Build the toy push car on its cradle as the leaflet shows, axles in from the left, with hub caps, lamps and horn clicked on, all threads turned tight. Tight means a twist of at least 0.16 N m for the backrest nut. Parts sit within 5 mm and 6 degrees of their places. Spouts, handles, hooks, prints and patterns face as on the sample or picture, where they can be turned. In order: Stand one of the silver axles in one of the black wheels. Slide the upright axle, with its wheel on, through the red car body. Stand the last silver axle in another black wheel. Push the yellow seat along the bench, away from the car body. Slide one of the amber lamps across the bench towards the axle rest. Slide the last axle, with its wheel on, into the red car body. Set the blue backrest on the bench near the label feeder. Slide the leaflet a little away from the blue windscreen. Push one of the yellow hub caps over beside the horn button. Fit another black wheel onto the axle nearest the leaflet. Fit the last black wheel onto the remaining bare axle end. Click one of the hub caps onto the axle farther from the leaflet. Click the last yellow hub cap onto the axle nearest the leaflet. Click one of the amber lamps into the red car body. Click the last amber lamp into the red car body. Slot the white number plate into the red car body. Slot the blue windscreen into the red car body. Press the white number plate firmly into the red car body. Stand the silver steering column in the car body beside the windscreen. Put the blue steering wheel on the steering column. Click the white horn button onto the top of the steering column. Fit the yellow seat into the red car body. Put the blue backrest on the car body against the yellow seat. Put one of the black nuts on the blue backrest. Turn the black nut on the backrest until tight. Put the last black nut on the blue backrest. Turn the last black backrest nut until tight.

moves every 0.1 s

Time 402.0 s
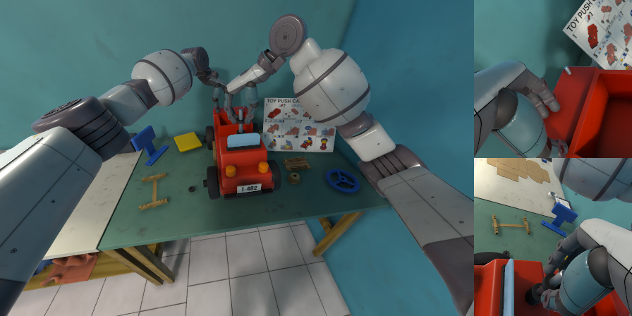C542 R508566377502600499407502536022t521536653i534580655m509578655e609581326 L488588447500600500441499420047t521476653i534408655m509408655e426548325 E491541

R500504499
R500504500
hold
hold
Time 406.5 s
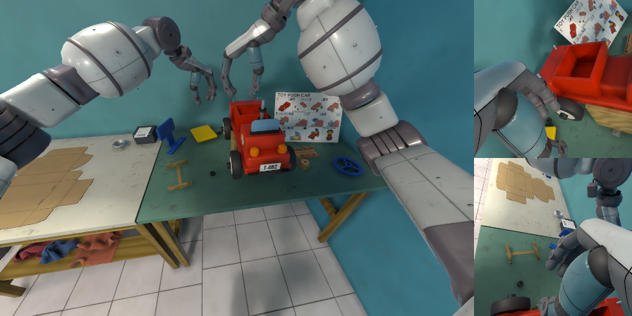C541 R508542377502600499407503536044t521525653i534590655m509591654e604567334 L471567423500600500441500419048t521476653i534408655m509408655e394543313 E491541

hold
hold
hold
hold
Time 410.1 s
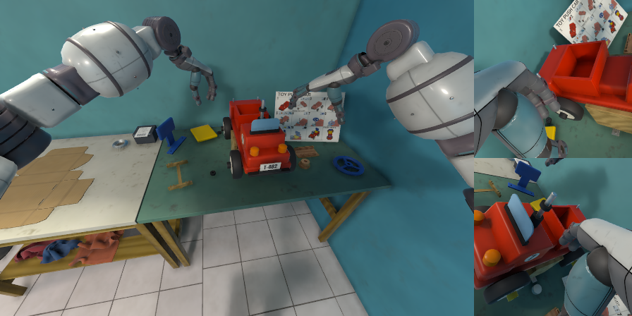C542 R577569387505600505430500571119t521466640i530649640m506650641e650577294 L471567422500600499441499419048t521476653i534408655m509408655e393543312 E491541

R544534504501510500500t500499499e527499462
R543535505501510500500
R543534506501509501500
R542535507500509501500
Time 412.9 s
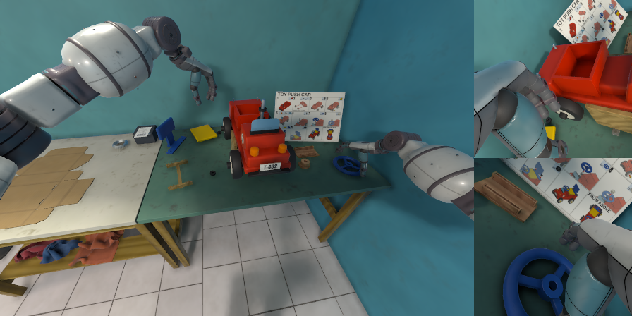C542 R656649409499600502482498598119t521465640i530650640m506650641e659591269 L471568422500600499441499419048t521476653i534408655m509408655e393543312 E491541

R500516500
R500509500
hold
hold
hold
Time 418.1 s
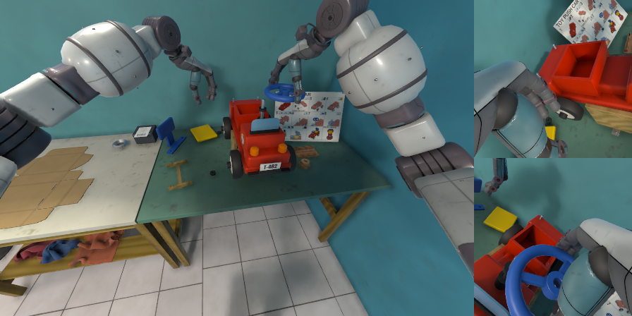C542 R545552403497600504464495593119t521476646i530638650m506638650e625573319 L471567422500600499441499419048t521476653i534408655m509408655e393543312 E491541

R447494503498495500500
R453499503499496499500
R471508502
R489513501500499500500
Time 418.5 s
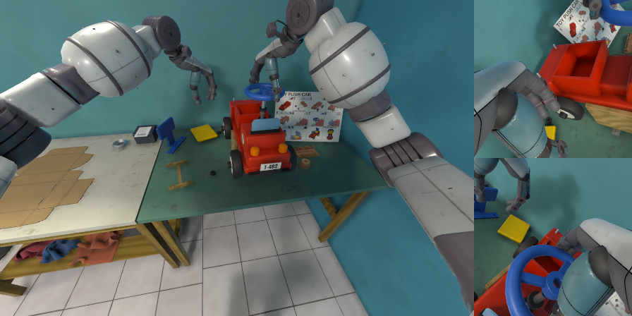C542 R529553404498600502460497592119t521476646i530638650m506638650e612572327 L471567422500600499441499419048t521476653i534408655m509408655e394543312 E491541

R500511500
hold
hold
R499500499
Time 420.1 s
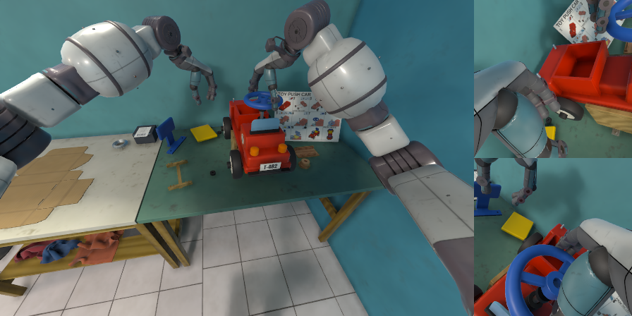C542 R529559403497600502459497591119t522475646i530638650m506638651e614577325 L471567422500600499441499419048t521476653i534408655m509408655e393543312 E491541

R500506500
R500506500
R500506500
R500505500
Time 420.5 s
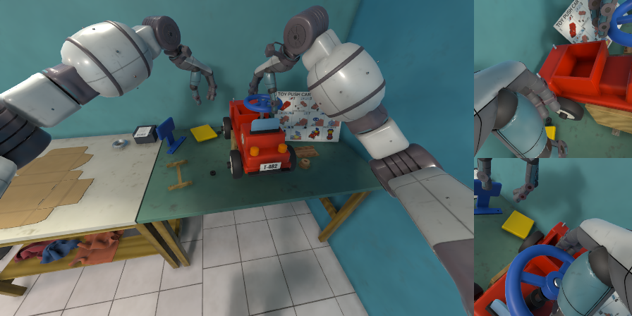C542 R529562403497600502459497591119t522475646i530638650m506638651e614578324 L471567422500600499441499419048t521476653i534408655m509408655e393543312 E491541

R500504500
R500504500
R500504500e503499498
R500504500
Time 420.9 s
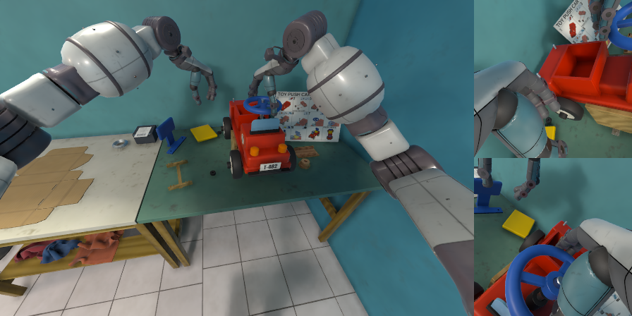C542 R529564403497600502459497591119t522475646i530638650m506638651e615579323 L471567422500600499441499419048t521476653i534408655m509408655e393543312 E491541

R500503500
hold
R500501500
hold
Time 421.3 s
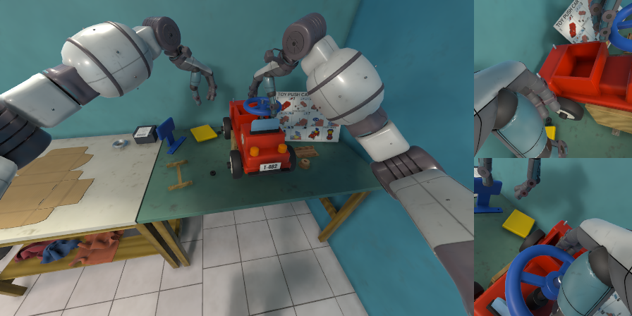C542 R529565403497600502459497591119t522475646i530638650m506638651e615579323 L471568422500600499441499419048t521476653i534408655m509408655e393543312 E491541

hold
Rt498507502i500490503m500494501
Rt499502500i500497501m500498500
Rt500499500i500501500m500501500
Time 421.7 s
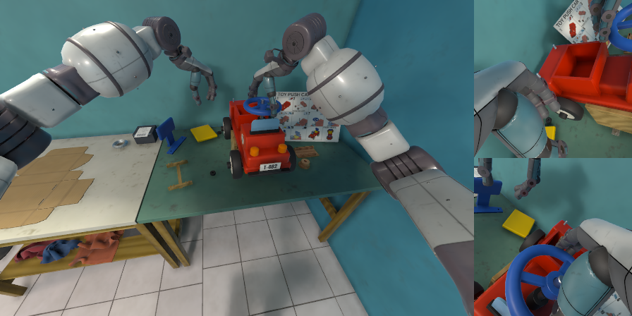C542 R529565403497600502459497591119t521475645i530638649m506639650e615580323 L471568422500600499441499419048t521476653i534408655m509408655e393543312 E491541

Ri500501500m500501500
Rt500499499i500500499m500501499
Rt500499499i500500499
Rt502497497i500503497m500503497
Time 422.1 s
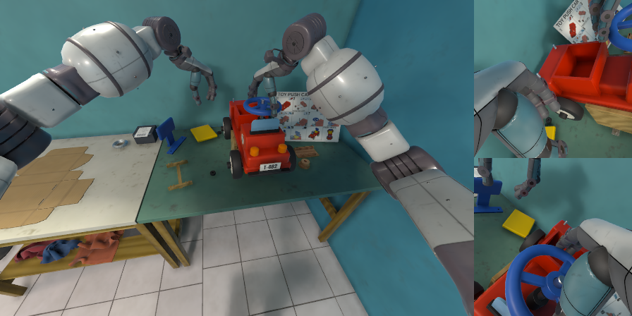C542 R529565403497600502459497591119t522473645i530639648m506640650e615580323 L471567422500600499441499419048t521476653i534408655m509408655e393543312 E491541

Rt500494496i500509494m500507495
Rt496491494i500511491m500510492
Rt499493496m500509493
Rt500497498
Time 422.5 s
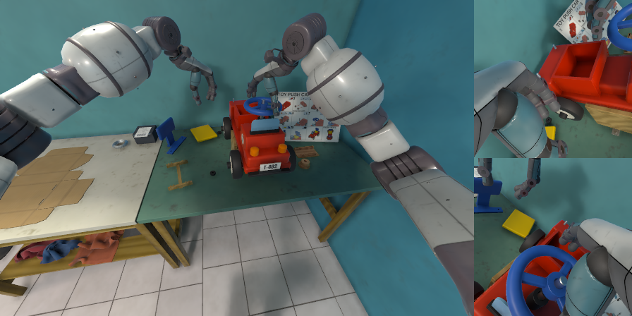C542 R529565403497600502459497591119t520464639i530650640m506650641e615580323 L471567422500600499441499419048t521476653i534408655m509408655e393543312 E491541

Ri500501499m500502498
hold
hold
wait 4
R501498500
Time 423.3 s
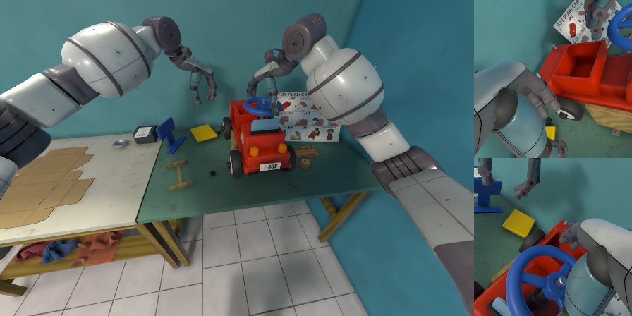C542 R529565403497600502459497591119t521464639i530650639m506651640e615580323 L471567422500600499441499419048t521476653i534408655m509408655e393543312 E491541

R501488500500501500500
R501475502
R498464506500503500500
R495461511499504499500
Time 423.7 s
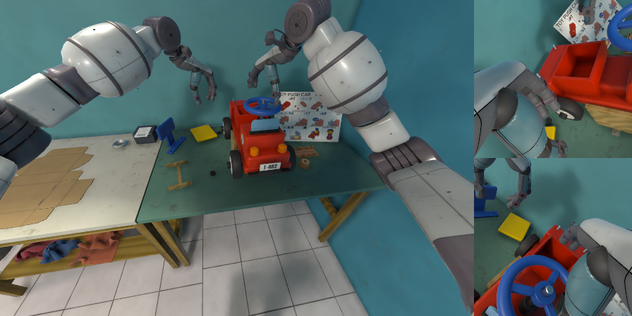C542 R529554405497600501462497593119t521464639i530650639m506651640e613574326 L471567422500600499441499419048t521476653i534408655m509408655e393543312 E491541

R494468512499504499500
R495478510500504499500
R497490506
hold
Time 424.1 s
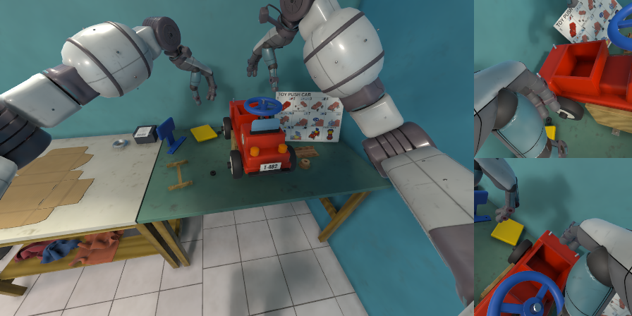C542 R527546408498600501466499594119t521464639i530650639m506651640e607567331 L471568422500600499441499419048t521476653i534408655m509408655e393543312 E491541

hold
hold
hold
B507496500
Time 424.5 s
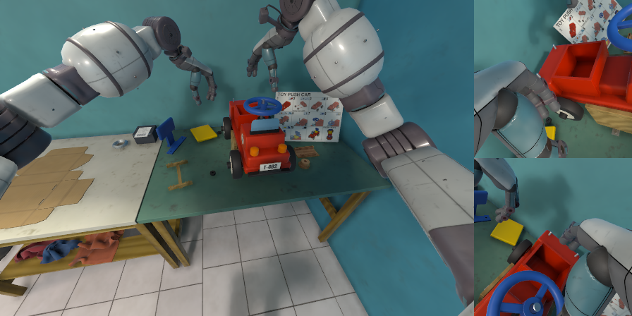C542 R527546408498600501466498594119t521464639i530650639m506651640e607567331 L471567422500600499441499419048t521476653i534408655m509408655e393543312 E491541

R500500500 B518489500
B530482501
B540475501
B548470501
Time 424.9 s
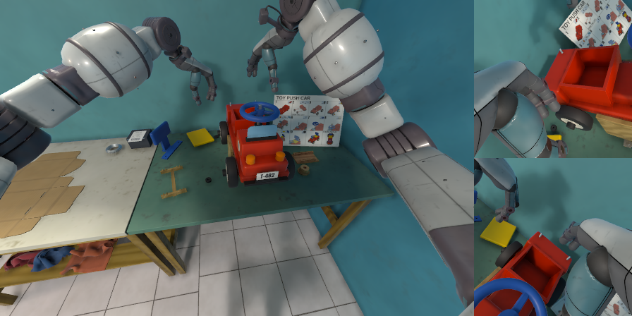C541 R527546408498600501466498594119t521464639i530650639m506651640e606567329 L471567422500600500441500419048t521476653i534408655m509408655e392543310 E491541

B553468501
B553468501
B549470501
B542474501
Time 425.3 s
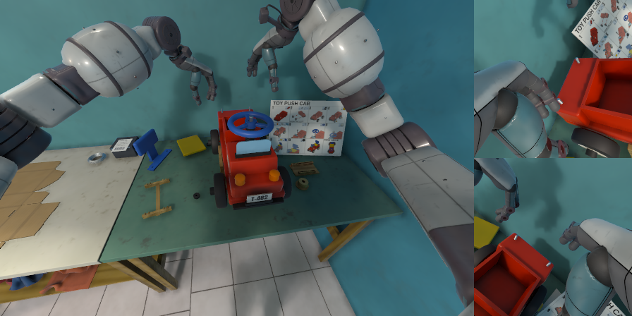C542 R527546408498600501466499594119t521464639i530650639m506651640e606567327 L471568422500600499441499419048t521476653i534408655m509408655e392543309 E491541

B533480501
B521487501
B509495500
hold
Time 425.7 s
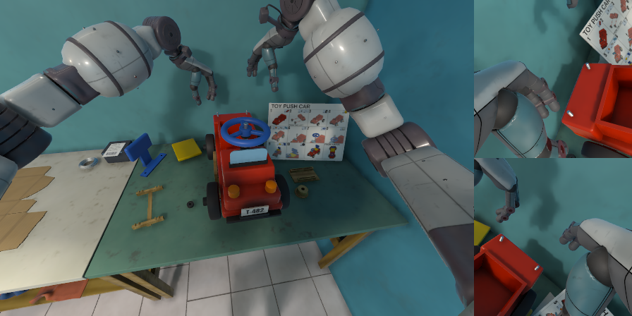C542 R527547408498600500466499594119t521464639i530650639m506651640e606567329 L471568422499600499441498419048t521476653i534408655m509408655e393543311 E491541

hold
hold
hold
hold
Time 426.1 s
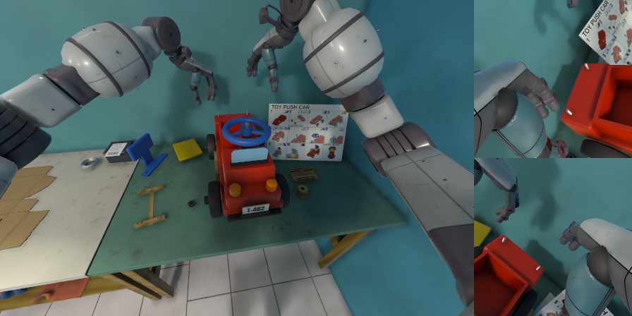C542 R527546408498600501466498594119t521464639i530650639m506651640e607567331 L471567422500600499441499419048t521476653i534408655m509408655e393543312 E491541

hold
hold
hold
hold
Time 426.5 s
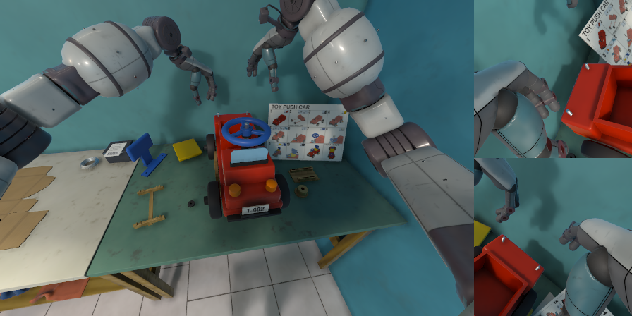C542 R527546408498600501466498594119t521464639i530650639m506651640e607567331 L471567422500600499441499419048t521476653i534408655m509408655e393543312 E491541

hold
Rt500501501i500499501
Rt500505504i501495506m500497503
Rt503511508i502488511m502490508
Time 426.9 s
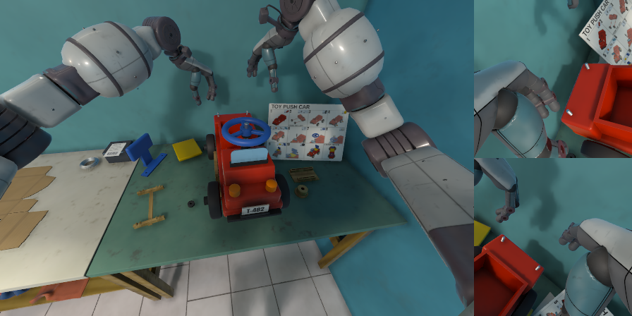C542 R527546408498600501466498594119t521467641i531649642m506650642e607567331 L471568422500600499441499419048t521476653i534408655m509408655e393543312 E491541

Rt497518511i503488510m503484512
Rt499517509i502484509m503483511
Rt502511505i501488505m501488507
Rt502505502
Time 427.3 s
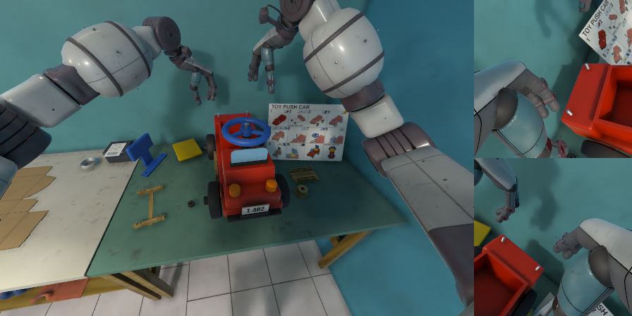C542 R527546408498600501466498594119t522485651i533631653m509632654e607567331 L471567422500600499441499419048t521476653i534408655m509408655e393543312 E491541

hold
Rm500499500
Rt499501500
hold
R503505499500499500500t499503501i500493501m500496500
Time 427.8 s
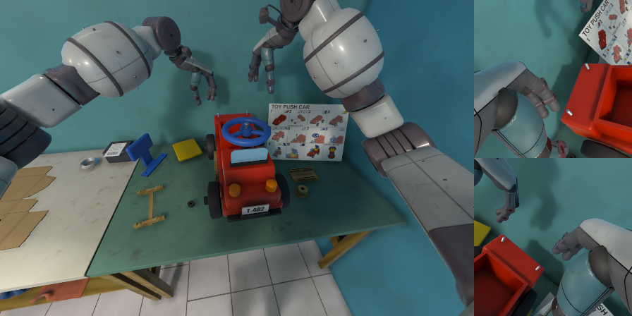C542 R527546408498600501466498594119t522487652i533630653m509630654e607567331 L471567422500600499441499419048t521476653i534408655m509408655e393543312 E491541

R508515497499498501500t500506501i500490501m500493500
R515528495499496502500t500509501i500488501m500490500
R521538493498494503500t500511501i501489500m500489500
R525544490498493503500t500511500i501489500m500489500
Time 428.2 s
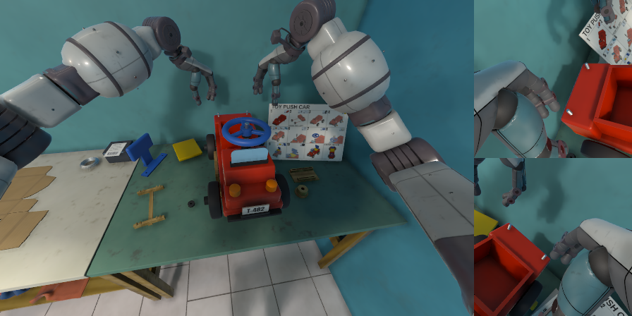C542 R534559406495600499460499592099t522497653i534615655m509618654e614575325 L471568422500600499441499419048t521476653i534408655m509408655e393543312 E491541

R525546488498492503500t500511500i500489500m500489500
R524546487498492504500t500511500i500489500m500489500
R523546485497493504500t500511500i500489500m500489500
R521547484497493504500t500512500i500489500m500489500
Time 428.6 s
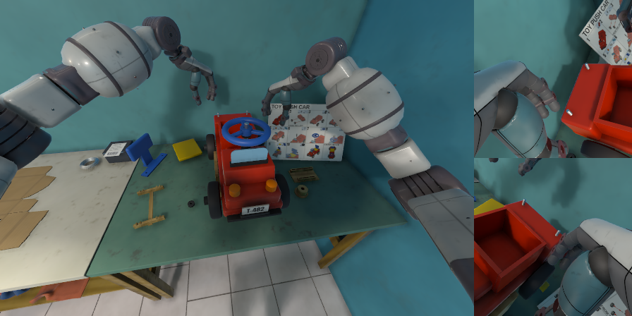C542 R543578400490599496450499587072t522511653i534601655m509605654e626587313 L471567422500600499441499419048t521476653i534408655m509408655e393543312 E491541

R519548484497493504500t500511500i500495500m500489500
R516550485497493504500t500509500i500495500m500495500
R514550487498494503500t500502500m500495500
R511551488498494503500t500502500i500498500
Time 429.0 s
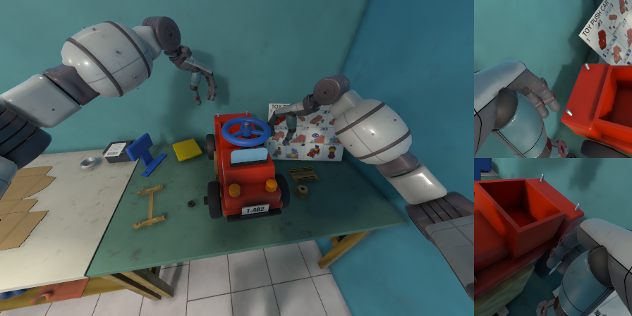C542 R549599393486599491442499581056t522519653i534595655m509596654e635597299 L471567422500600499441499419048t521476653i534408655m509408655e393543312 E491541

R509552488498494503500i500499500
R508553487498495503500t500507499i500496499m500496499e512515474
R507552487498496502500t500501500i499500500m501500500
R507549487498496502500i500501500
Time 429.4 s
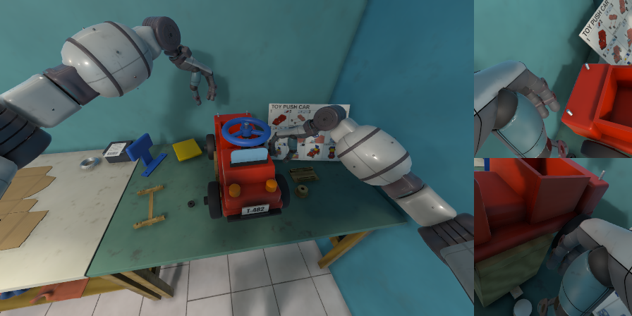C542 R552621388483598487436499577050t522523653i533593654m509594654e640604288 L471567422500600499441499419048t521476653i534408655m509408655e393543312 E491541

R505547487497495502500
R504539490t500499500
R502528493499498501500
R502516496
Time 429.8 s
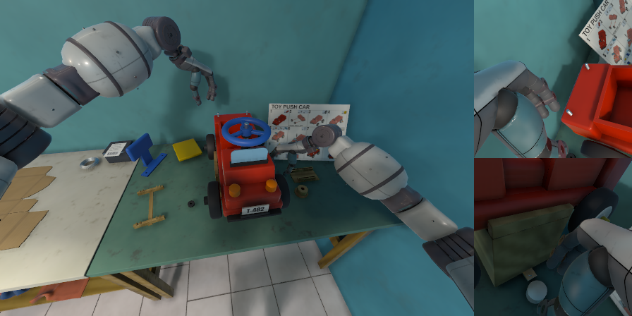C542 R554636384482597484432499574053t521521653i534595654m510595654e641609281 L471568422500600499441499419048t521476653i534408655m509408655e393543312 E491541

R501506498500499500500
hold
hold
hold
R495509500
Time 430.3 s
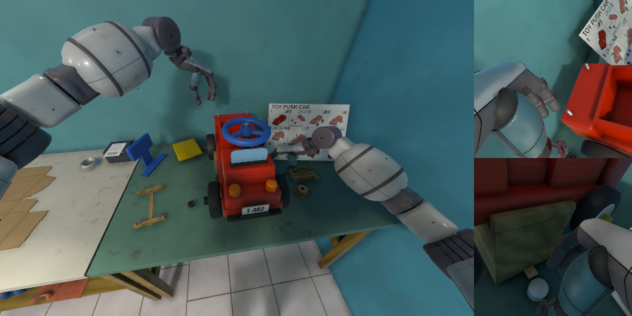C542 R554636384482597484432499573053t521521653i534595654m510595654e641609280 L471568422500600499441499419048t521476653i534408655m509408655e393543312 E491541

R490519499499500500500
R489525498
R492524498
R495522498
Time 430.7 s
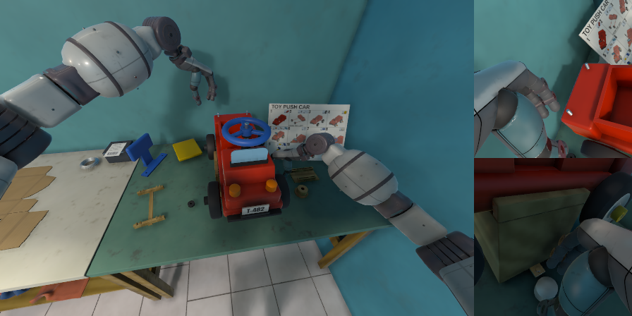C542 R550645383482597483432500573053t521521653i534595654m510595654e638613280 L471568422500600499441499419048t521476653i534408655m509408655e393543312 E491541

R498517498
R500509499
R500503500
hold
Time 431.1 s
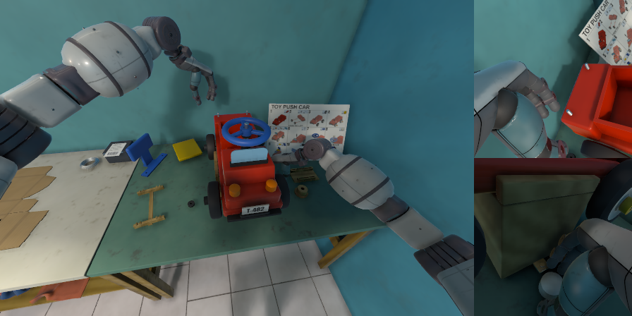C542 R550649383482597484432500573053t521521653i534595654m510595654e638615279 L471567422500600499441499419048t521476653i534408655m509408655e393543312 E491541

Rm499500501
Rt500502500i500498500m499499501
Rt500505500i500495500m499496501
Rm500495500
Rt500504500i500495500m500495500
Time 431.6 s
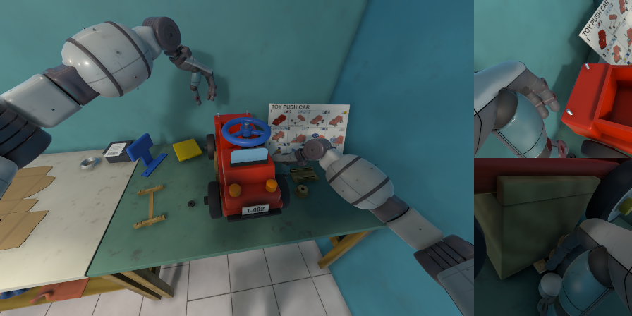C542 R550649383482597484432499573046t522525653i534591654m509592655e638615279 L471568422500600499441499419048t521476653i534408655m509408655e393543312 E491541

Rt500504500i500495500m500495500
Ri500495500m500495500
Rt500504500i500495500m500495500
Rt500504500i500495500m500495500
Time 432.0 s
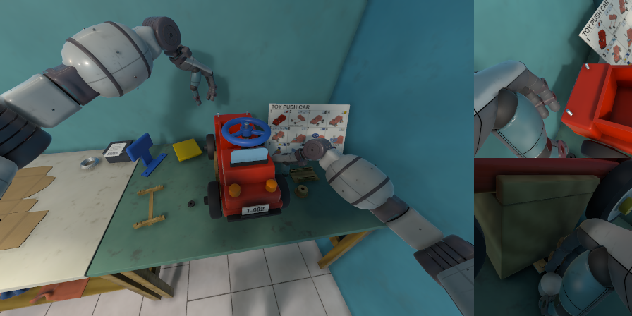C542 R550649383482597484432499573036t522529653i534585655m509586654e638615279 L471568422500600499441499419048t521476653i534408655m509408655e393543312 E491541

Rt500504500i500495500m500495500
Rt500499500i499500500
Ri500501500m500495500
Rt500507498i499496499m499498499
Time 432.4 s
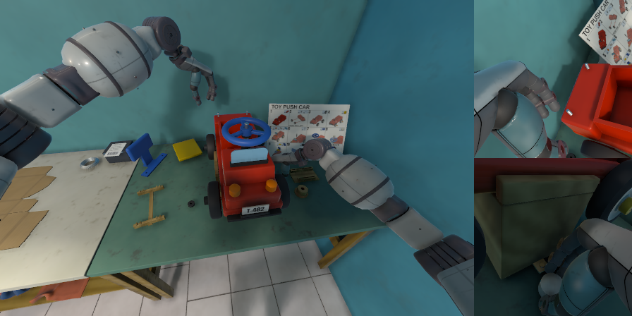C542 R550649383482597484432499573035t522528653i533584655m509582654e638615279 L471568422500600499441499419048t521476653i534408655m509408655e393543312 E491541

Rt501522495i499489497m499493497
Rt503534490i498483495m499488495
Rt504535489i498482495m499485495
hold
hold
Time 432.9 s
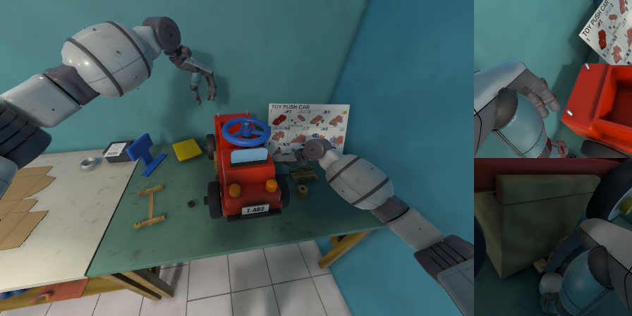C542 R550650383482597484432500573029t521532653i534582655m509582654e638615279 L471567422500600499441499419048t521476653i534408655m509408655e393543312 E491541

Rm499485494
hold
R501499500 L502501501
R501489501 L509507503500504500500
R502476502t503531490i498484495m500486495 L519514506500508500500
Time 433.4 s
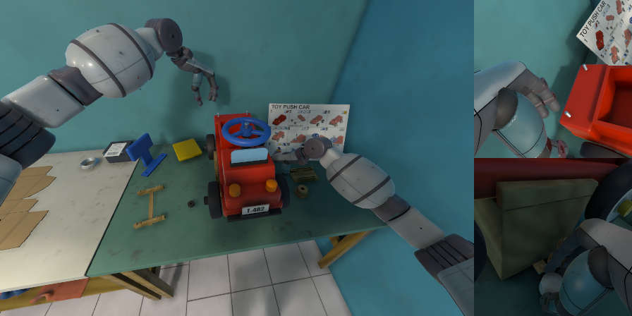C542 R550646383482597484432500573029t521533653i534582655m508582654e638614279 L474569423500600499438499422048t521476653i534408655m509408655e394544313 E491541

R503463503t503525493i498486496m500489496 L530523510500512500500
R503455502t502523493i498487496m500490496 L537528512501514500500
R501449500 L536530511501513500500
R500446498499499500500 L529527509501511500500e526511511
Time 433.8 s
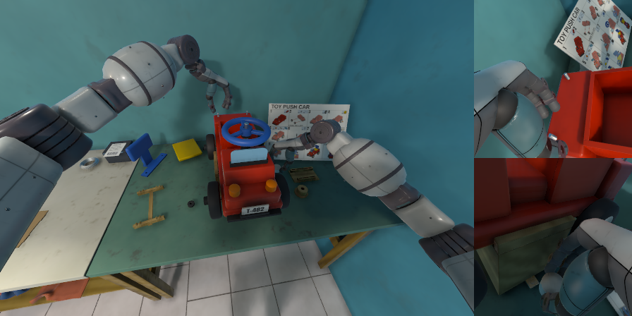C542 R551627383482597484432500573030t521532653i534582655m509582654e640608283 L488580427500600500424500435048t521476653i534408655m509408655e406550318 E491541

R500444497 L516523504500507500500
R499444496499499500500t503526492 L505518501
R498445495t503529491i498485495m500488495 L499511500
R497445496499499500500t503524494i498487497m500490497
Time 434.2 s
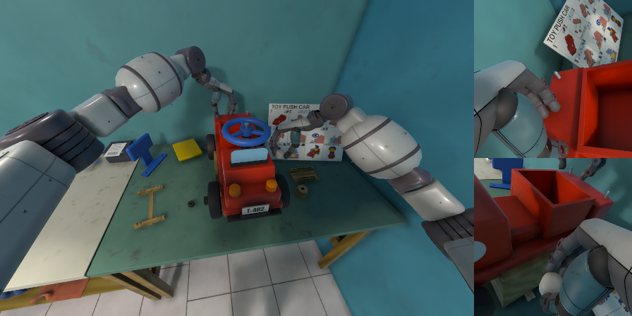C542 R551604381483597483431501573029t521532653i534582654m509582654e641600290 L491587428500600500422499438048t521476653i534408655m509408655e411553320 E491541

R498445496499498500500t503527492i498486496m500489496
R497446495t503524494i498487497m500490497
R496446494i498487496
R494446493500498500500
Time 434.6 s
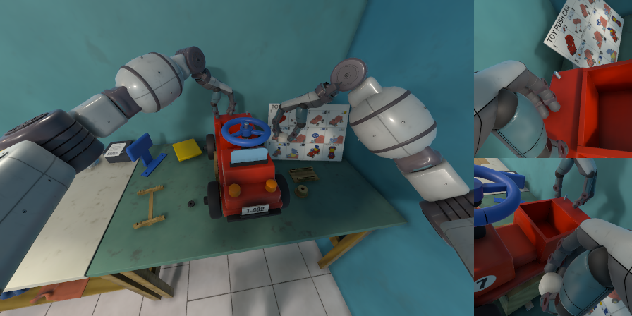C542 R549581379483597482430501571030t521532653i534582655m509582654e639592298 L490587428500600500422499438048t521476653i534408655m509408655e410553320 E491541

R491446491500497500500
R487448489500497501500t503526492i498486496m499489496
R480453485500497501500t503524493i498487496m499490496
R473459481500496500500t503526492
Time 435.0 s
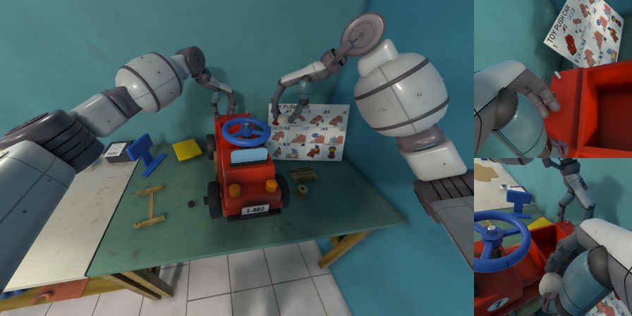C542 R543560373484597482427500568030t521532653i533582655m509582654e635584307 L490587428500600500422499438048t521476653i534408655m509408655e410553320 E491541

R465466477501494499500t503524493
R460472474501494499500
R455480474502494498500t503527492i498485496m500489496
R453487476504494498500t504531490i498484495m500487495
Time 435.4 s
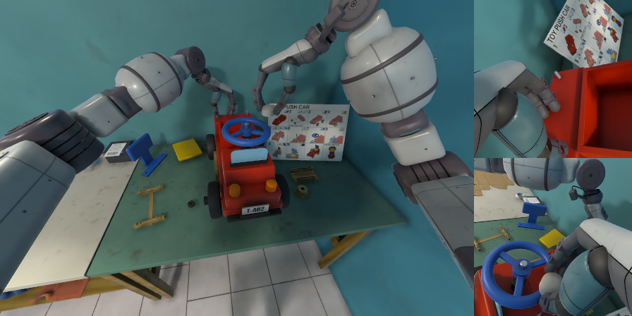C542 R526550363488598484421501561030t521532653i533582655m509582654e625578317 L490587428500600500422499438048t521476653i534408655m509408655e410553320 E491541

R453492482505496497500t504534488i498482494m500486494
R458496488505498497500t503528492i498485496m499488496
R473505494504499498500t503524493i498487496m499490496
R490513498t503527492i498485496m499489496
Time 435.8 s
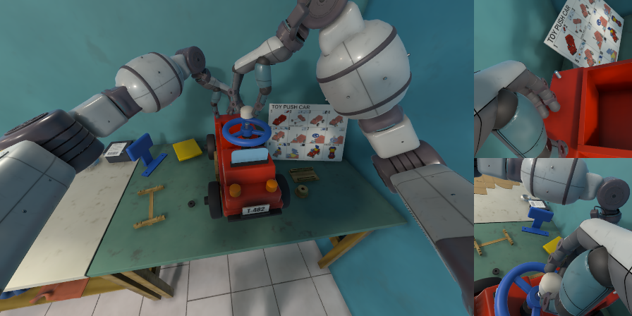C542 R512550358493599490419500559030t521532653i534582655m509582654e615576325 L491587428500600500422500438048t521476653i534408655m509408655e411553320 E491541

R500511500t503525493i498486496
Rt503524493i498487496m500490497
R501500500
hold
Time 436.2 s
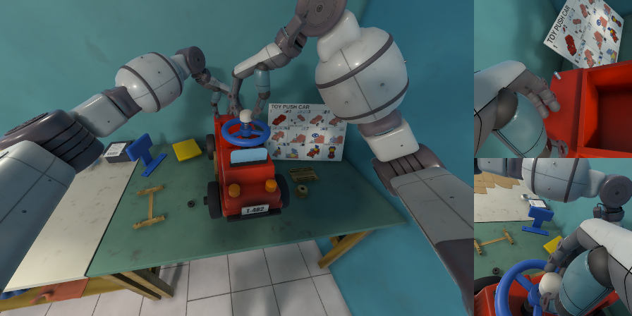C542 R511552358492599490419500559030t521532653i533582655m509582654e615578324 L490587428500600500422500438048t521476653i534408655m509408655e410553320 E491541

hold
hold
R501500500 L501501500
R501501500499500500500 L501503499
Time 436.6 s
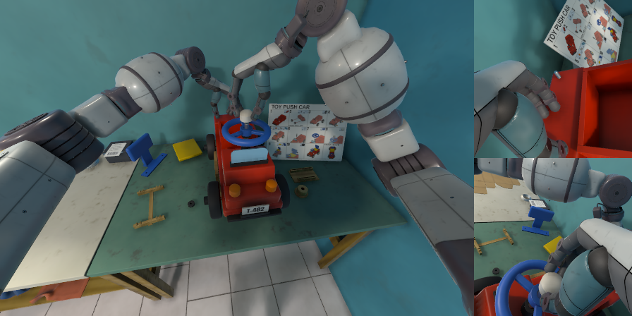C542 R512552358492599490419500559030t521532653i533582655m509582654e615578324 L491587428500600500422500438048t521476653i534408655m509408655e410553320 E491541

R501501500498500501500 L501505499
R500501500497500501500 L500505500501500500500
R500501499497500501500
R500502499497500501500
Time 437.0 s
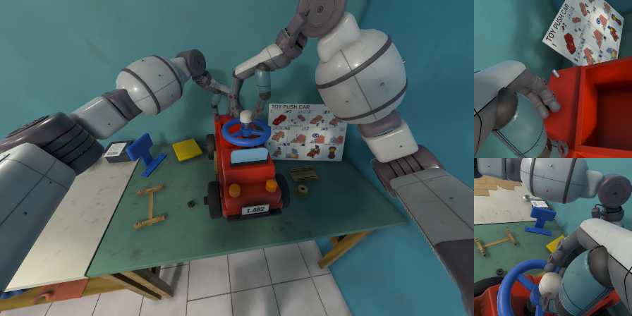C542 R512552358491599486419501559030t521532653i533582655m509582654e615578323 L491589428500600501422500438048t521476653i534408655m509408655e410554320 E491541

R501502499498500501500 L500500500
R501501500498500501500
R501501500498500501500
R501502500497500501500
